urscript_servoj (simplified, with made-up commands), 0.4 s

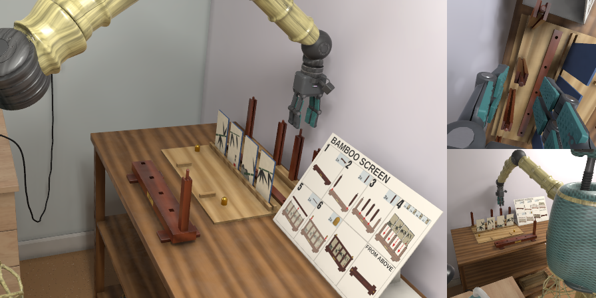R joints 126 25 -37 73 21 -53 90, 705 -785 239, 0 0 -100, -59 81 1, 46. Torso joints 736. Base. Camera -861 -829 849, 89 16 -43, 22 -97 10
servoj([2.2018, 0.4441, -0.6483, 1.2672, 0.3638, -0.9320, 1.5648])
rq_move(149)
set_torso([0.736])
set_base([0.000, 0.000, 0.0000])

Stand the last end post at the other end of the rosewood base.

servoj([2.1449, 0.4671, -0.6153, 1.2577, 0.3776, -0.8869, 1.5568])
rq_move(184)
